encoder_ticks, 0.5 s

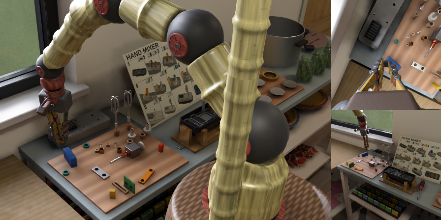R joints 1 49 25 64 -9 38 70, 751 -37 108, 5 -9 -99, -90 -44 -1, 15. Torso joints 377. Base. Camera -300 695 1038, 53 -64 -55, -75 -66 5
2060,2609,2337,2781,1951,2476,2839,15,377,0,0,2048

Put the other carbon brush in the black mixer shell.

2160,2515,2373,2873,1943,2443,2819,9,377,0,0,2048
